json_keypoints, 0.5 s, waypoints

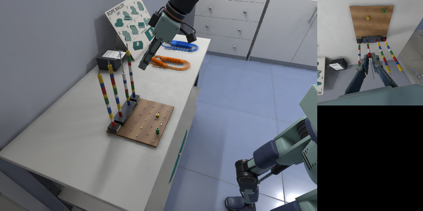R 599 -198 1034, 51 0 -86, 1 100 1, 12. Camera 482 362 1379, 9 -71 -70, -99 -11 -1
{"arm": {"points": [538.4, -198.5, 1137.4, 599.1, -214.2, 1033.9, 599.4, -182.0, 1034.2]}}

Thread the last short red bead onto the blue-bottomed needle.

{"arm": {"points": [596.4, -191.1, 1211.3, 653.0, -218.9, 1108.1, 659.7, -190.3, 1108.2]}}
